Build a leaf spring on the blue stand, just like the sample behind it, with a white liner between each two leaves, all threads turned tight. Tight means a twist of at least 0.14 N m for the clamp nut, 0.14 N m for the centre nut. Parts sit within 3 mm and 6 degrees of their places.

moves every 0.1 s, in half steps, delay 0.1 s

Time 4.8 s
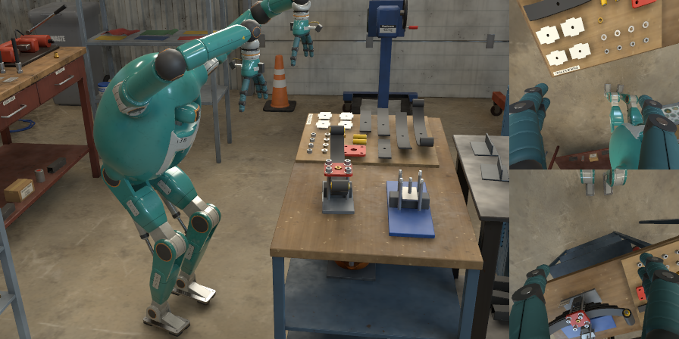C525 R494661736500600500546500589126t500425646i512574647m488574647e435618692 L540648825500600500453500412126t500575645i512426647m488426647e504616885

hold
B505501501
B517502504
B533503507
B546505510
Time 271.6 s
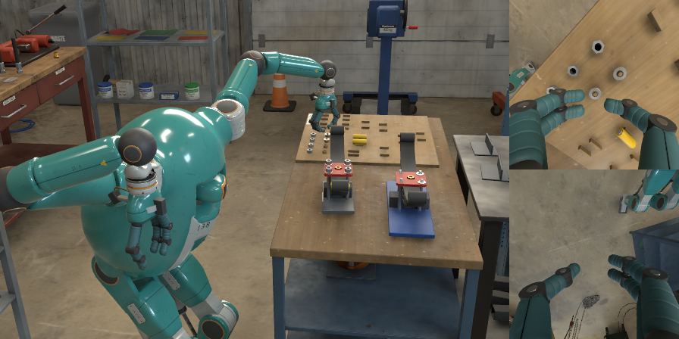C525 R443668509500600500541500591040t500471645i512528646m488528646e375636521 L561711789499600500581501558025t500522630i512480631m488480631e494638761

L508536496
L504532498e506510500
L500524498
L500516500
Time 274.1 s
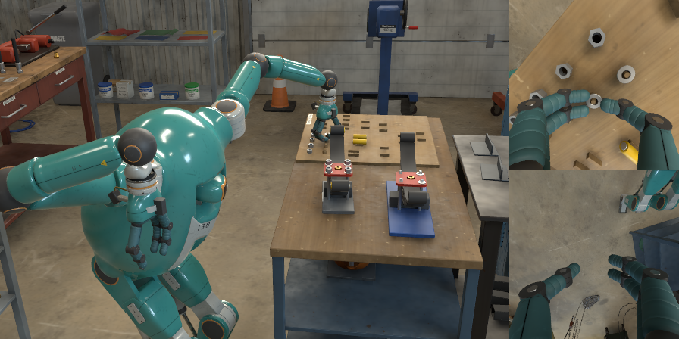C525 R443668509500600500541500591040t500471645i512528646m488528646e375636521 L563719788500600500581499558014t500517630i512486631m488486631e497639761

L506404480498500500500
L512392464e488490500
L520394444e498492498
L528402424e510490494
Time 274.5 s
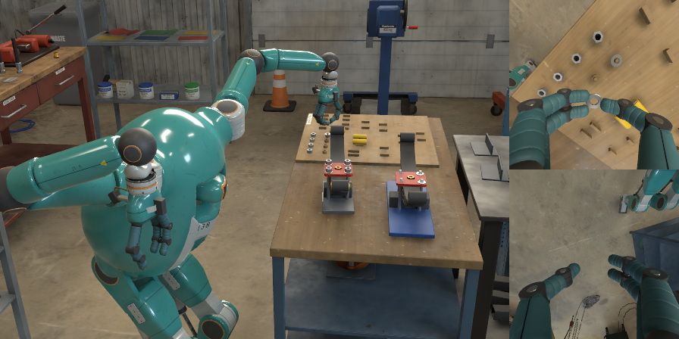C525 R443668509500600500541500591040t500471645i512528646m488528646e375636521 L564700784501600500582499558014t500517630i512486631m488486631e493636761

L532416408e522492492
L536428398
L537440390
L537452384
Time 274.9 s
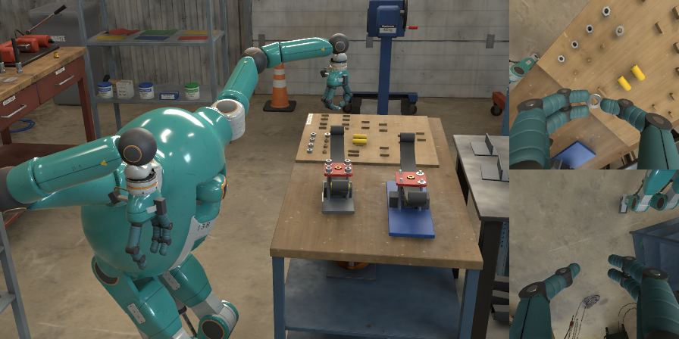C525 R443668509500600500541500591040t500471645i512528646m488528646e375636521 L570680765501600501582499558014t500517630i512486631m488486631e497635759

L539462382
L541472380
L539480378498500500500
L539486376
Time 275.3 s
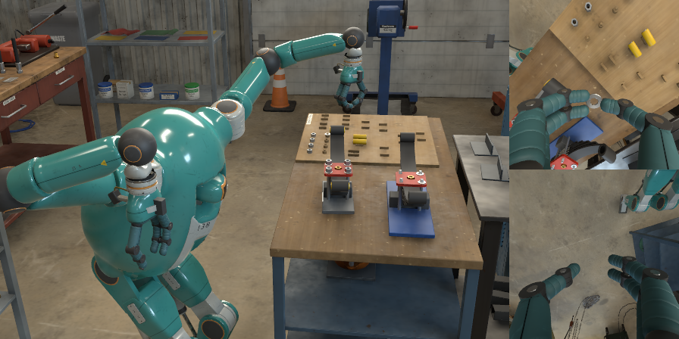C525 R443668509500600500541500591040t500471645i512528646m488528646e375636521 L579671740500600501582499558014t500517630i512486631m488486631e509635755

L539492376
L541498376
L541506378e574508440
L539514378498500500500e568508436
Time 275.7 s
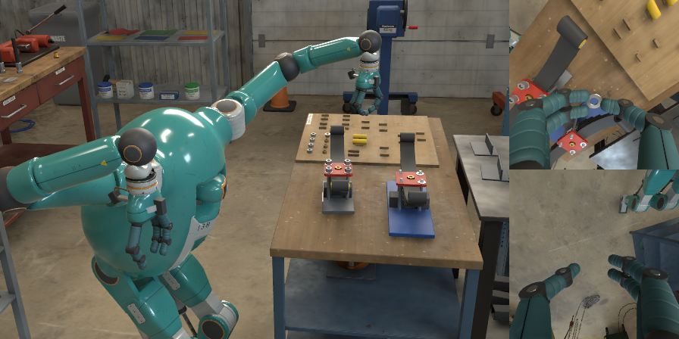C525 R443668509500600500541500591040t500471645i512528646m488528646e375636521 L587669713501600501582499558014t500517630i512486631m488486631e526638745

L539518378e566506428
L537528380
L537538384
L534550394
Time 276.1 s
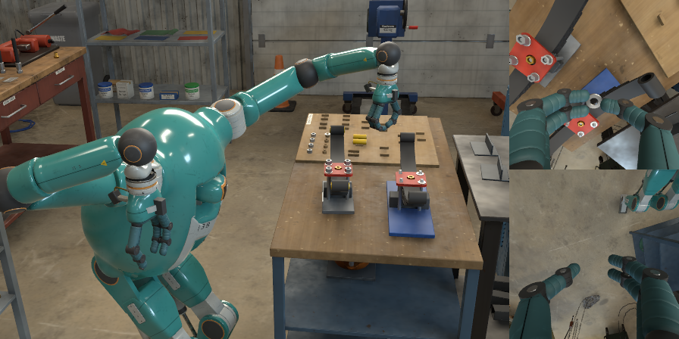C525 R443668509500600500541500591040t500471645i512528646m488528646e375636521 L596673686500600500581500558014t500517630i512486631m488486631e540639729

L530558408
L522562432
L514560456
L508552476
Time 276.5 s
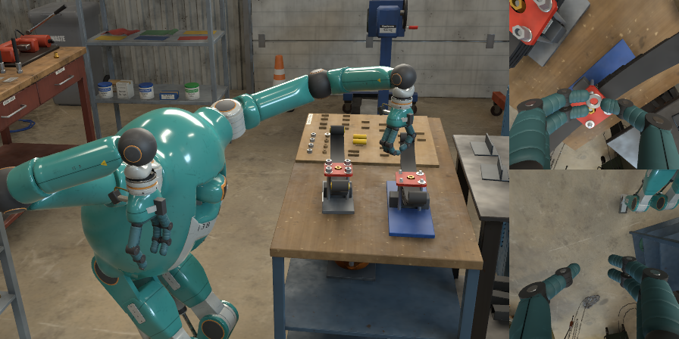C525 R443668509500600500541500591040t500471645i512528646m488528646e375636521 L602685666500600500581500558014t500517630i512486631m488486631e549645715

L504538490
L500524498
hold
hold
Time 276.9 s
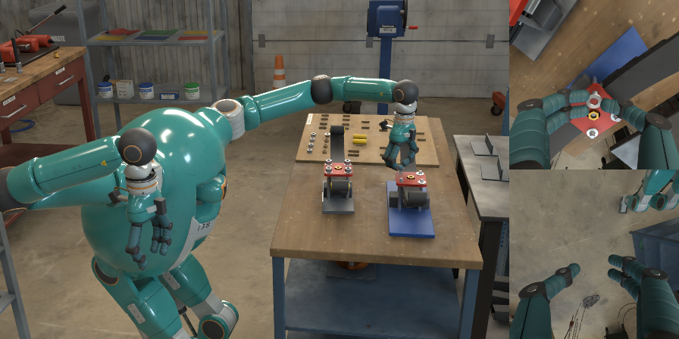C525 R443668509500600500541500591040t500471645i512528646m488528646e375636521 L603694663500600500582500558014t500517630i512486631m488486631e550648713

hold
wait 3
L502502500
L504504502
L502506500
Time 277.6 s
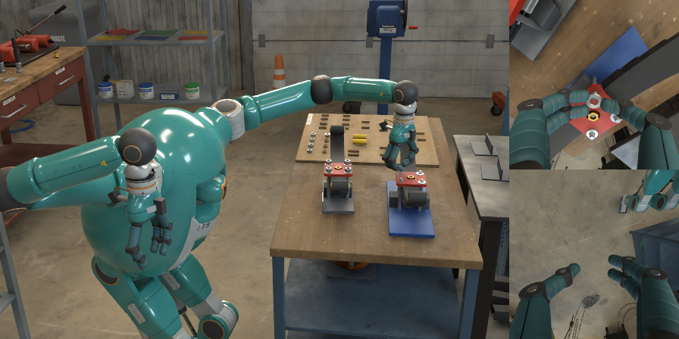C525 R443668509500600500541500591040t500471645i512528646m488528646e375636521 L604694663500600500581500558014t500517630i512486631m488486631e550648714

L500506500
L500506500
L500506500
L500508500
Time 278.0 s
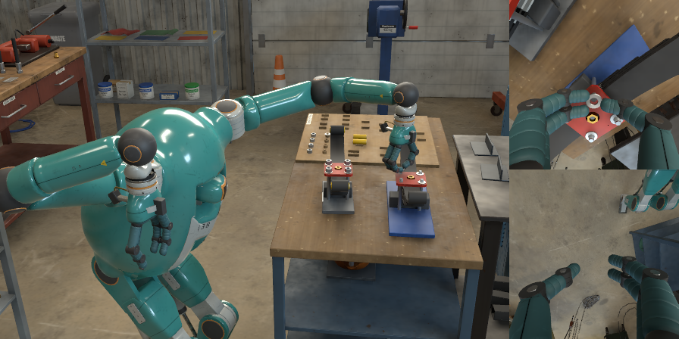C525 R443668509500600500541500591040t500471645i512528646m488528646e375636521 L604695663500600500581500558014t500517630i512486631m488486631e550649714

L500508500
L500500500
hold
hold
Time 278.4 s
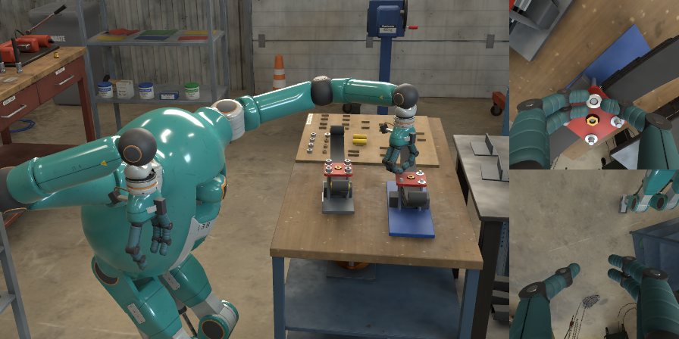C525 R443668509500600500541500591040t500471645i512528646m488528646e375636521 L604696663500600500581500558014t500517630i512486631m488486631e550649714

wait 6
L500502502
L500504502
L498508500
L498508500
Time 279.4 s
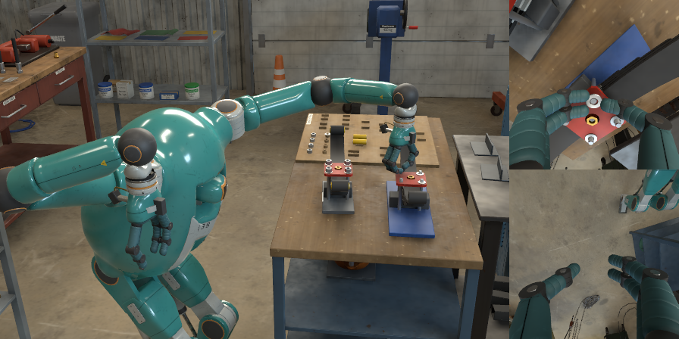C525 R443668509500600500541500591040t500471645i512528646m488528646e375636521 L604696663500600500581500558014t500517630i512486631m488486631e550649714

L500508500
L500506500
L500508500
L500508500
